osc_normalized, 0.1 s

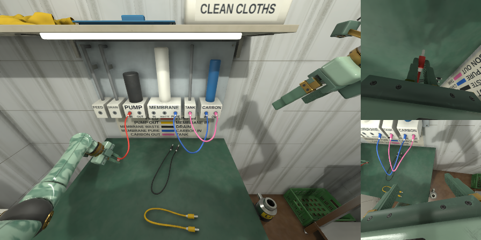R 426 -307 486, 52 20 -83, 34 -94 -1, 110. L 574 350 58, 23 -44 -87, 93 -18 33, 13. Base. Head 0 33. Camera 129 0 620, 84 0 -55, 0 -100 0

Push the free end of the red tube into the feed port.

[0.000, 0.000, 0.000, 0.000, 0.000, 0.000, -1.00, -0.006, 0.012, 0.082, 0.016, 0.002, -0.028, 1.00, 0.000, 0.000, 0.000, 0.000, 0.000]
